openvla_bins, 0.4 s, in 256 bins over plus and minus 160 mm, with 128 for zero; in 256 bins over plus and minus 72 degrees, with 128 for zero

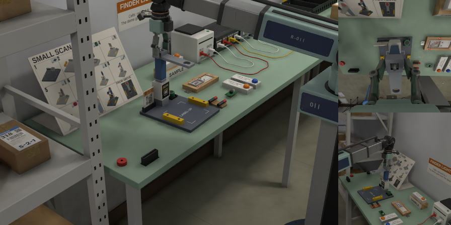R -31 -226 1832, 0 88 48, 60 -39 70, 48. Base. Camera 926, -1 -87 -49

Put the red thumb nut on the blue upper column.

122 99 91 128 124 126 128 128 128 128
